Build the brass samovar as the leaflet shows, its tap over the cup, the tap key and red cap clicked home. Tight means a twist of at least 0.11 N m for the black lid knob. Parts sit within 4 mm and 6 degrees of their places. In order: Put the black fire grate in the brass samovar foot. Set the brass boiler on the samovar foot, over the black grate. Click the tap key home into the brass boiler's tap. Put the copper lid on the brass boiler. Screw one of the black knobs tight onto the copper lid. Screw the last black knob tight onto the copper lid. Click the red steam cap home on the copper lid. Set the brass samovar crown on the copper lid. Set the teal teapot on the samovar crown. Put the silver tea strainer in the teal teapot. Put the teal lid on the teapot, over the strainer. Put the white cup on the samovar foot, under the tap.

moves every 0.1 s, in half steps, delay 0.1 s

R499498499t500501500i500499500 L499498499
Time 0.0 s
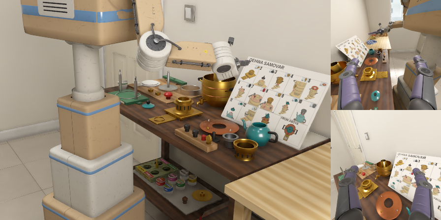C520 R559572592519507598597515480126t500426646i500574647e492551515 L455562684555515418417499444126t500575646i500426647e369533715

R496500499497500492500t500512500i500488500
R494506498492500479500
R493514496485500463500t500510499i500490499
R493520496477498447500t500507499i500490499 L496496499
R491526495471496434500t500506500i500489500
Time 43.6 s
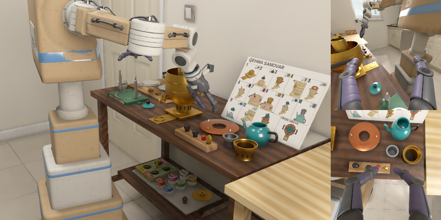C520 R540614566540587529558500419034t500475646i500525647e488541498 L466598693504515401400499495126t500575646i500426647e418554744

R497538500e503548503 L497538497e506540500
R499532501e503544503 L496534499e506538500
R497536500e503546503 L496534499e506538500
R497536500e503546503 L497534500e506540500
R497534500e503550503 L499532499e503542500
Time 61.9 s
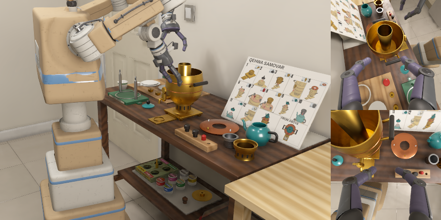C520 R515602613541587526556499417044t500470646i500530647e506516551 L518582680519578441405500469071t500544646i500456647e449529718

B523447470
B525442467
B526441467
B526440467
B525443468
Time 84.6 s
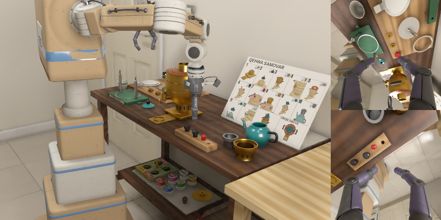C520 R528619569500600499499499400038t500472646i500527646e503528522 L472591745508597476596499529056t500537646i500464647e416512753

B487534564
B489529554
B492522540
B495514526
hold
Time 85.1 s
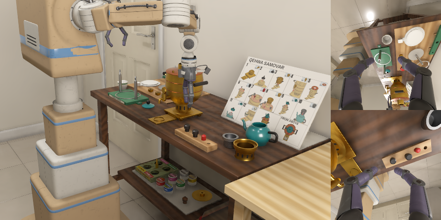C520 R524619606501600499519499402038t500472646i500527646e509528559 L433591767513597478588499547056t500537646i500464647e373512765

L502496494
hold
hold
hold
R495504485
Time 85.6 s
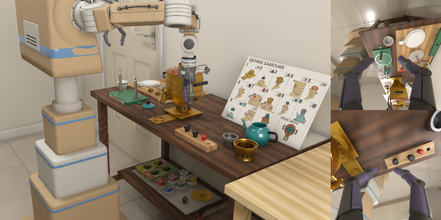C520 R525619606500600500519500402038t500472646i500527646e509528560 L434590767513597478588499547056t500537646i500464647e373512765

R497516468
R497528455
R499532453
R498532466
R498526482 L499498499
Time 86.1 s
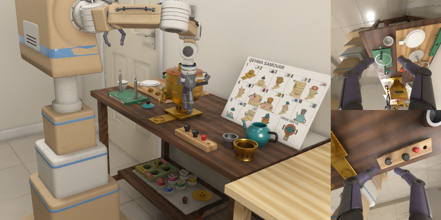C520 R524626597500600500519500402038t500472646i500527646e507532553 L434590767513597478588499547056t500537646i500464647e373512765

R498514493
R497504497
hold
hold
hold
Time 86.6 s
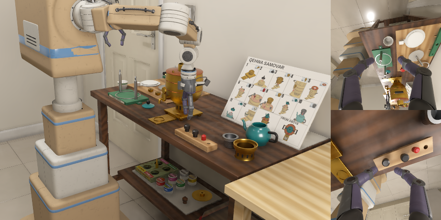C520 R524629596500600500519500402038t500472646i500527646e507533552 L434590767513597478588499547056t500537646i500464647e373512765

R500510500
R500522500
R499532499
R499534499501500501500
R499532499
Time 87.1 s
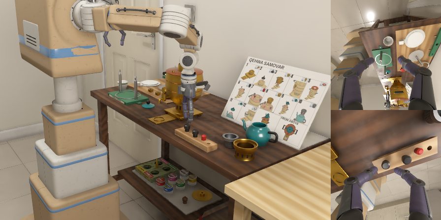C520 R524634596500600499519499402038t500472646i500527646e507535553 L434590767513597478588499547056t500537646i500464647e373512765

R499526499
R497518500
R499510499
R499504499
hold
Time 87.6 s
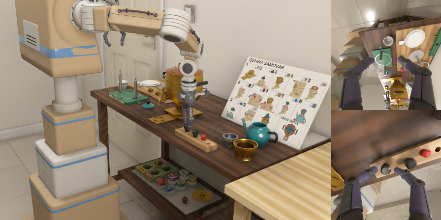C520 R524640596500600500519500402038t500472646i500527646e508538555 L434590767513597478588499547056t500537646i500464647e373512765

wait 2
Rt500505500i500496500
hold
Rt500505500i500496500
Rt500505500i500496500
Rt500505500i500496500
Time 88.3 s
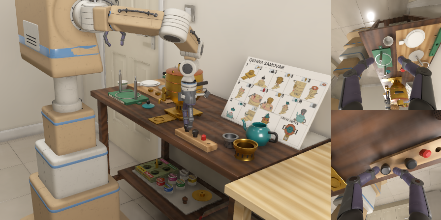C520 R524640596500600500519500402028t500479646i500523646e508538555 L434590767513597478588499547056t500537646i500464647e373512765

Rt500505500i500496500
Rt500505500i500496500
Rt500501500i500499500
Rt500504498i500492497
R497498500t500509496i500485494
Rt500513495i500481493
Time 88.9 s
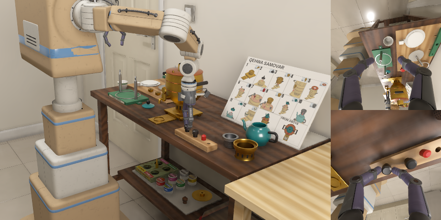C520 R524640596500600500519500402021t500483646i500520646e508538555 L434590767513597478588499547056t500537646i500464647e373512765

hold
hold
Rt500512495
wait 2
R499480501
R499462504501498499500
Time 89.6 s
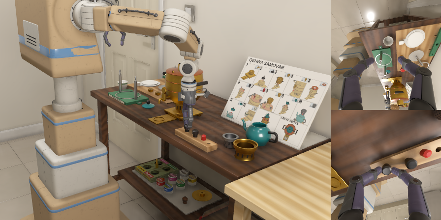C520 R524640596500600500519500402019t500484646i500519646e508538555 L434590767513597478588499547056t500537646i500464647e373512765

R497442516506492490500
R494428527510482480500
R492416542514474472500
R492410554514468469500e494466492
R491410561511466470500
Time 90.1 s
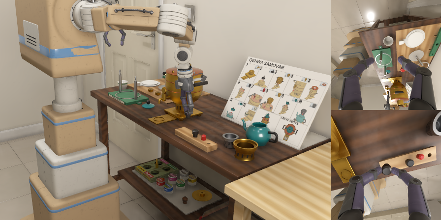C520 R524623603515598509533504406019t500484645i500519646e505531549 L434590767513597478588499547056t500537646i500464647e373512765

R492410566508464470500
R494414567503464473500
R493416568499464477500
R490416571493462483500e511432566
R490418571489462488500e500412575
